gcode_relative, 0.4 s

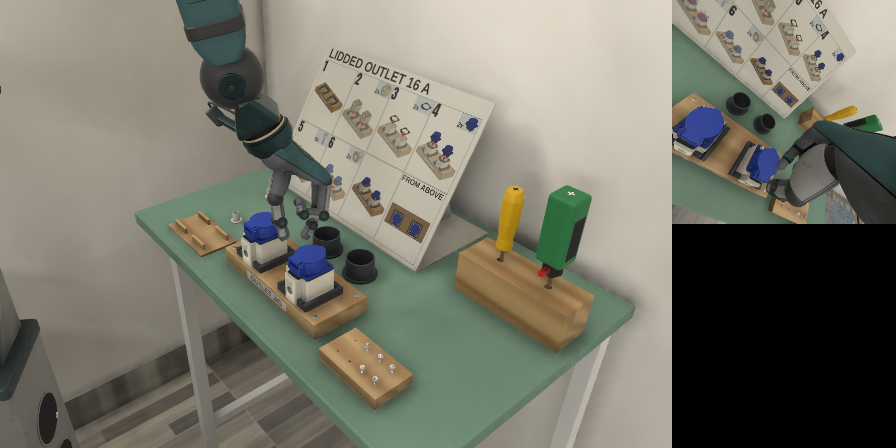R 65 -461 148, -22 15 -96, 29 -93 -21, 8, tips 15 30 124, 15 63 125, 7 44 74. Base. Camera -639 -424 608, 84 -11 -54, -13 -99 1

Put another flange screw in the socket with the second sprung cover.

G91 G1 X-24.9 Y-3.9 Z-11.8 A-8.1 B-10.3 C-18.7 S8.6
